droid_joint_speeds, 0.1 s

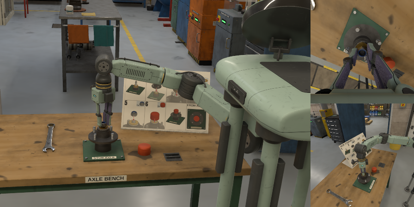R joints -19 101 -83 65 98 -101 -124, 611 498 140, 0 0 -100, 49 -87 0, 23. Torso joints 620. Base. Camera -1010 632 864, 91 -20 -37, -19 -98 5

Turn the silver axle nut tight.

[0.00, -0.01, 0.01, 0.00, -0.01, -0.01, 2.10, 0.89, -0.001, 0.000, 0.000, 0.00]
